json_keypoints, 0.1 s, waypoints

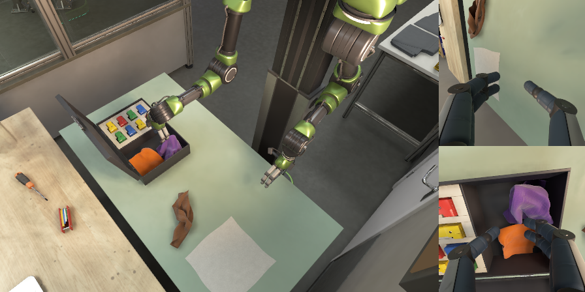R 485 -272 978, 0 0 -100, 0 100 0, 40, tips 0 -29 146, 12 28 147, -12 28 146. L 286 232 977, 67 0 -74, -74 1 -67, 40, tips 0 29 145, 12 -28 147, -12 -28 147. Base. Camera 841 476 2084, -39 -39 -83, -73 68 3
{"right": {"points": [485.1, -272.0, 1097.9, 484.4, -302.3, 978.0, 484.6, -242.6, 977.8], "thumb": [0.0, -28.9, 145.7], "index": [11.5, 27.7, 147.0], "middle": [-11.5, 27.9, 146.4]}, "left": {"points": [205.8, 232.2, 1066.3, 263.8, 231.9, 957.1, 308.4, 231.5, 997.3], "thumb": [0.0, 29.3, 145.2], "index": [11.5, -27.9, 146.6], "middle": [-11.5, -27.8, 146.9]}, "base": [0.0, 0.0, 0.000]}

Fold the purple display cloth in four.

{"right": {"points": [485.0, -272.9, 1097.8, 484.6, -302.0, 977.7, 485.0, -242.7, 978.0], "thumb": [0.0, -29.0, 145.6], "index": [11.5, 27.0, 146.9], "middle": [-11.5, 28.0, 146.3]}, "left": {"points": [206.0, 232.3, 1066.2, 264.1, 232.0, 957.0, 308.6, 231.6, 997.2], "thumb": [0.0, 29.4, 145.1], "index": [11.5, -28.0, 146.5], "middle": [-11.5, -27.9, 146.8]}, "base": [0.3, -0.5, 0.000]}
